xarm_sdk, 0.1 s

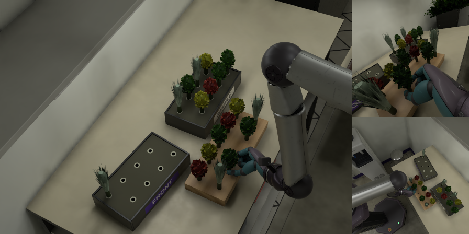R 501 -51 59, 76 24 -60, 30 -95 0, 9, tips 15 29 124, 15 63 126, 7 43 74, -10 40 66, -22 39 59. Base. Camera 282 682 1257, 29 -55 -78, -91 -40 -6
arm.set_servo_cartesian([501.1, -51.3, 59.1, 179.5, -52.9, 18.0])
arm.set_gripper_position(77)
arm.move_thumb(15.2, 29.3, 124.3)
arm.move_index(15.3, 62.6, 125.5)
arm.move_middle(6.5, 43.3, 74.3)
arm.move_ring(-9.8, 40.4, 66.0)
arm.move_little(-21.7, 39.1, 59.2)
base.move(0.0, 0.0, 0.0)

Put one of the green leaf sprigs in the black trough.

arm.set_gripper_position(29)
arm.move_thumb(15.2, 32.6, 124.3)
arm.move_index(16.3, 57.6, 125.5)
arm.move_middle(6.5, 43.4, 74.1)
arm.move_ring(-9.9, 40.4, 65.8)
arm.move_little(-21.3, 38.5, 58.4)
